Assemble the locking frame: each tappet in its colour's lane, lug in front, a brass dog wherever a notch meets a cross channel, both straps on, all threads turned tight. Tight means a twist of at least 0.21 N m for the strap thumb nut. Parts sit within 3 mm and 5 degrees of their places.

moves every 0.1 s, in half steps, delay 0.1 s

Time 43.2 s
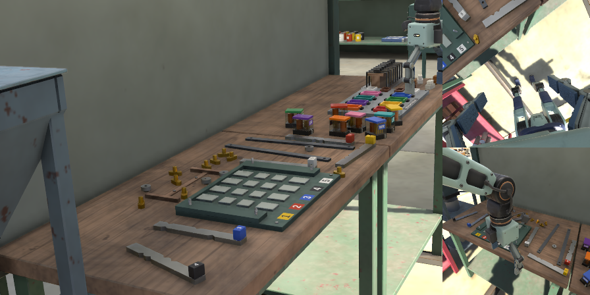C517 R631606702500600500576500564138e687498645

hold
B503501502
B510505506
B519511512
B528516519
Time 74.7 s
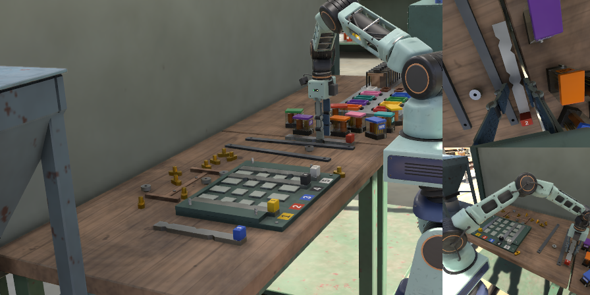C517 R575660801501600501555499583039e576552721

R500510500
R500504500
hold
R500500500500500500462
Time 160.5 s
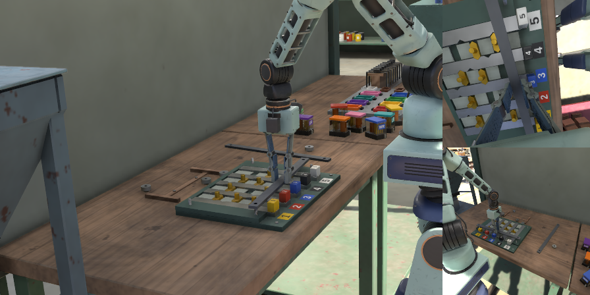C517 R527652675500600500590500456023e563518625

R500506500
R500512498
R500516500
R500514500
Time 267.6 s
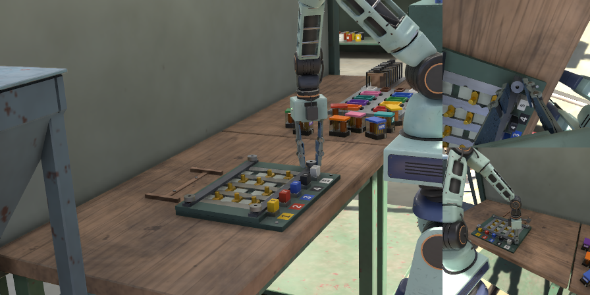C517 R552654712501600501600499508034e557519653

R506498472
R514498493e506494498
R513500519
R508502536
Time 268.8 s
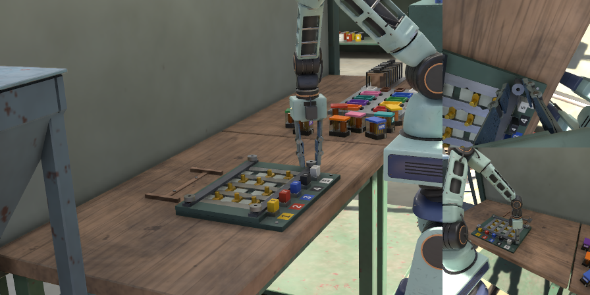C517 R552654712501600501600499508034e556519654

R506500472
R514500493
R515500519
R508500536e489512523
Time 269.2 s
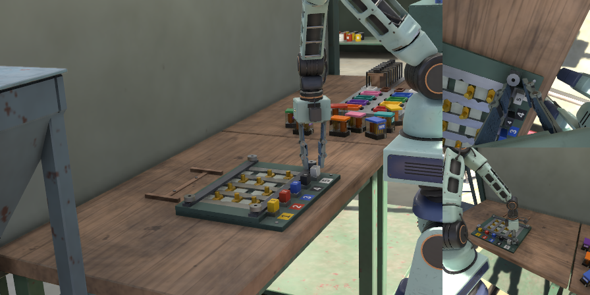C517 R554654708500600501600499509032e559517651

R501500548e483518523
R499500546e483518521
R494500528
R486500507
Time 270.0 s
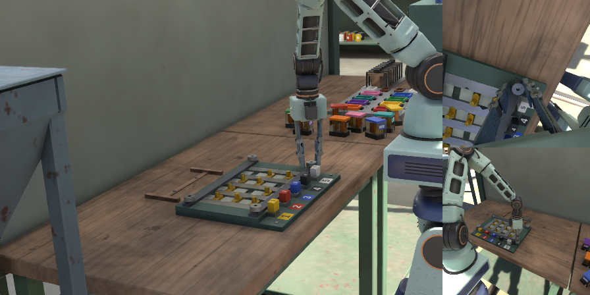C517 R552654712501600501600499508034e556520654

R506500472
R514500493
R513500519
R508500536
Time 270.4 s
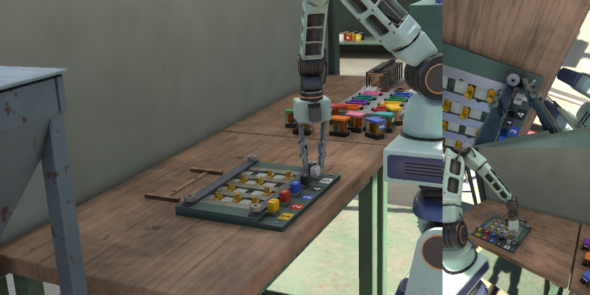C517 R554654708500600501600500509032e559517651

R501500548
R499500546
R494500528e482516507
R486500507
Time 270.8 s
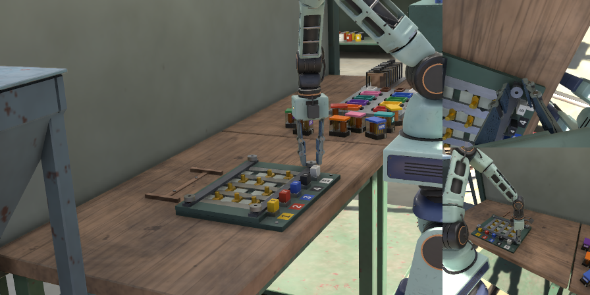C517 R553654717500600500600500508032e556520657

R485500481
R492500464
R499500452
R501500454
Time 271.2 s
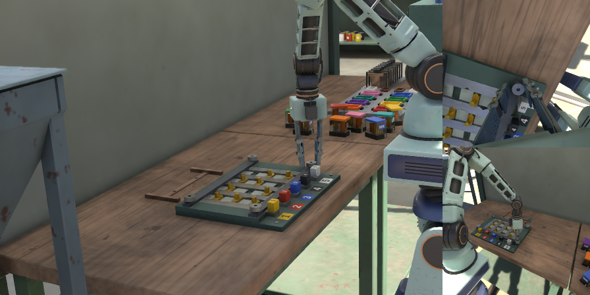C517 R552654713501600501600499508034e556520654

R508500467
R514500491
R513500519
R508500534
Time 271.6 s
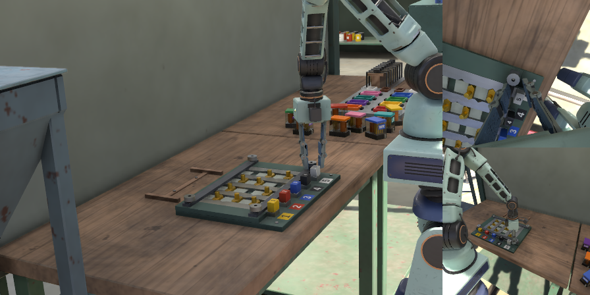C517 R554654708500600501600500509032e559517651

R498500532
R493500518502502500466
hold
hold
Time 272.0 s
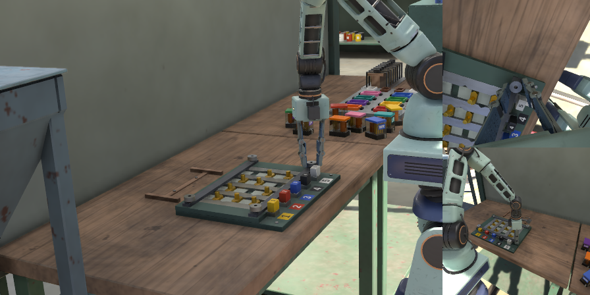C517 R553654712500600500600500508029e558518654

R500500500
hold
hold
R500500500500512498500e489508491
R500500500500524498500
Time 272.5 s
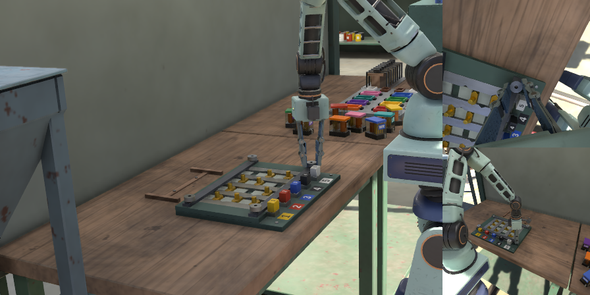C517 R553654712500600501600500508028e558518654

R500500500500536500500
R500500500500546500500
R500500500500550500500
R500500500500496500500
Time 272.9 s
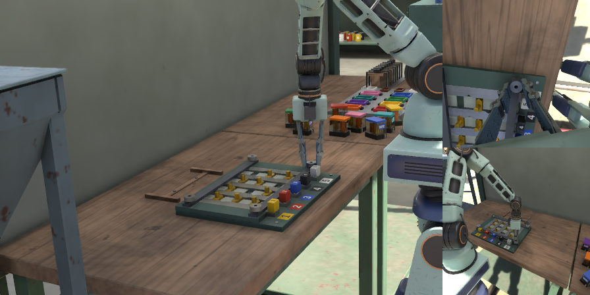C517 R553654712500600500598500483027e555520652

hold
hold
hold
hold
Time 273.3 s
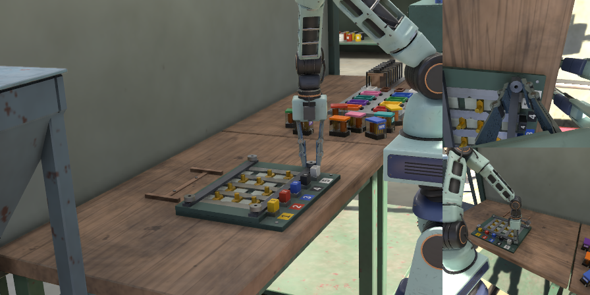C517 R553654712500600500599500484027e556520652

R500500500500508500500
R500500500500516500500
R500500500500514500500
hold
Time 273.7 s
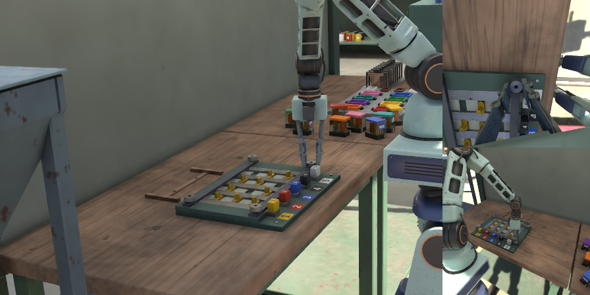C517 R553654712500600500598500478027e556520652

hold
R500500500500504500510
R500500500500504500506
R500500500500502500500
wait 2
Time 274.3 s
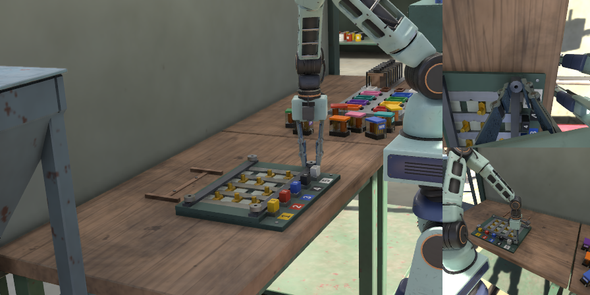C517 R553654712500600500597500477027e555520652

hold
hold
hold
R500488500
R500474500500498500500
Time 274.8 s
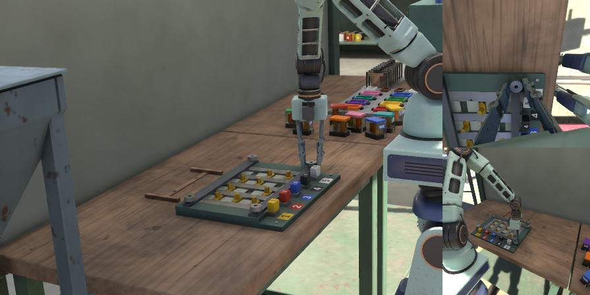C517 R553654712501600500597500476033e555520652

R500458498e519482477
R498444498e526478470
R500432500e534472468
R502426502500500500540e540470470
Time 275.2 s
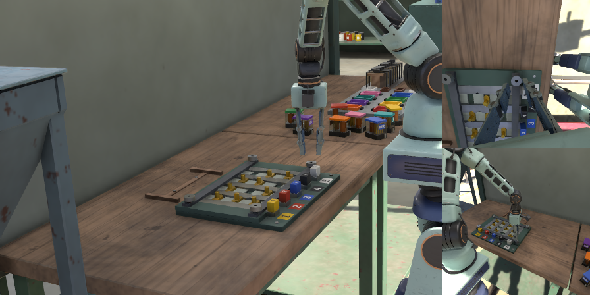C517 R553642712500600500597500477033e562514645

R500424500500500500540e540472472
R500430500500500498540
R500446500500500498539
R500464500
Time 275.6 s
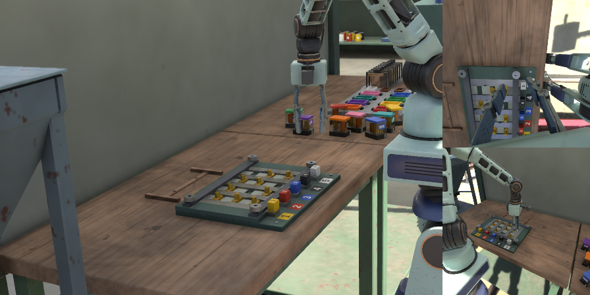C517 R553628712500600501597500477060e569510641

R500482500
hold
hold
hold
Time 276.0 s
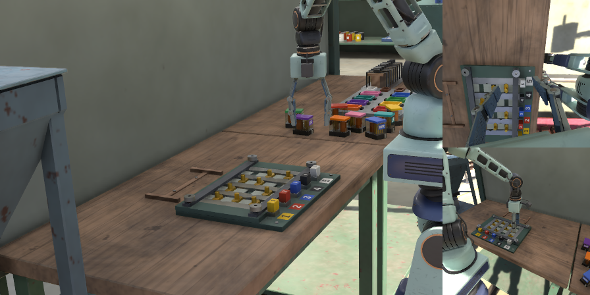C517 R552624712500600501597500477080e572508639

hold
hold
hold
hold
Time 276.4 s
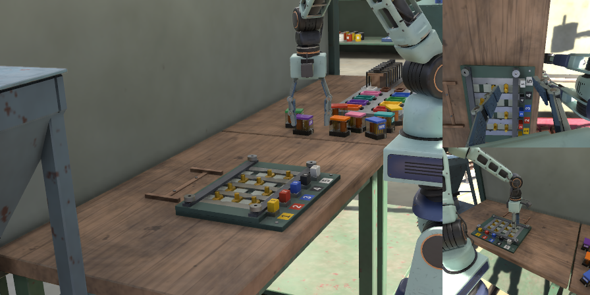C517 R552624712500600500597500477080e571508639

hold
hold
hold
hold
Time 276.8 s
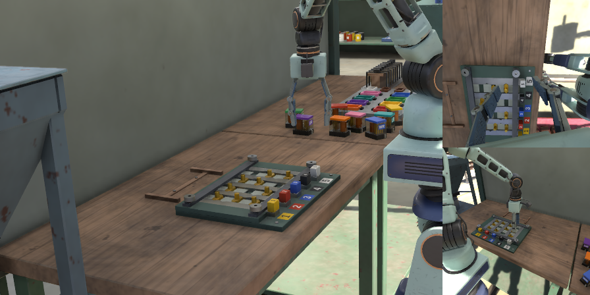C517 R552624712500600500597500477080e571508639

done
